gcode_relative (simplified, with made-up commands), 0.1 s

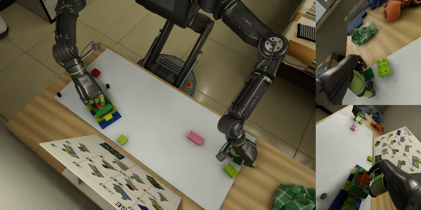R 585 56 99, 1 0 -100, 28 96 0, 20, tips 15 25 124, 15 75 125, 6 45 63, -10 43 56, -22 42 51. L 438 639 7, -1 0 -100, 8 -100 0, 28, tips 16 -17 107, 16 -77 107, 6 -43 74, -10 -41 66, -21 -39 59. Base. Camera 808 480 877, -39 -25 -89, -58 81 3

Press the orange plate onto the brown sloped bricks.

T1 G91 G1 X1.6 Y1.4 Z10.3 A0.5 B0.1 C0.0 S5.2
T1 M100 (thumb) -0.1 -10.9 2.0
T1 M100 (index) -0.1 8.1 2.0
T1 M100 (middle) 0.0 0.0 3.8
T1 M100 (ring) -1.0 1.0 2.0
T1 M100 (little) 0.5 -2.0 2.5
T2 G91 G1 X0.8 Y0.1 Z-0.6 A0.0 B0.0 C0.0 S21.3
